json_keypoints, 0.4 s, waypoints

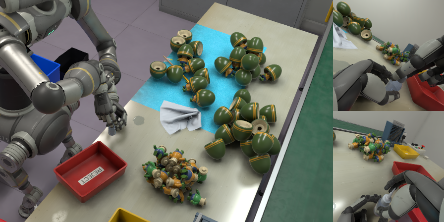R 589 -89 826, 25 19 -95, 60 -80 0, 38, tips 13 13 104, 20 63 106, 5 64 105, -8 33 55, -18 33 49. L 587 -83 787, 17 -95 -26, -98 -17 -1, 22, tips 15 -21 105, 21 -55 106, 6 -55 106, -9 -36 47, -18 -35 43. Camera 1159 -1114 1959, -25 70 -67, 90 43 11
{"right": {"points": [559.1, -111.2, 939.7, 571.9, -65.8, 825.6, 606.3, -111.9, 825.7], "thumb": [12.7, 13.4, 104.3], "index": [19.8, 63.2, 105.6], "middle": [5.1, 63.8, 105.4], "ring": [-8.2, 33.2, 55.2], "little": [-18.3, 32.6, 49.5]}, "left": {"points": [566.3, 31.3, 818.4, 566.2, -86.5, 787.3, 607.4, -79.1, 787.6], "thumb": [15.3, -20.8, 105.1], "index": [21.1, -55.3, 105.8], "middle": [5.6, -55.2, 105.9], "ring": [-8.6, -35.8, 46.7], "little": [-18.3, -34.8, 43.1]}}

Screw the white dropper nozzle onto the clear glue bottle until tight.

{"right": {"points": [559.6, -110.6, 938.7, 569.0, -60.5, 824.6, 610.2, -116.5, 824.6], "thumb": [12.6, 8.7, 104.3], "index": [19.8, 69.9, 105.6], "middle": [5.1, 70.5, 105.4], "ring": [-8.2, 33.2, 55.4], "little": [-18.1, 32.7, 49.6]}, "left": {"points": [567.0, 31.3, 817.9, 565.1, -86.6, 786.5, 608.6, -79.1, 786.5], "thumb": [15.9, -20.1, 105.1], "index": [21.0, -56.3, 105.7], "middle": [5.5, -55.8, 106.5], "ring": [-8.7, -36.0, 46.3], "little": [-18.0, -34.8, 43.2]}}
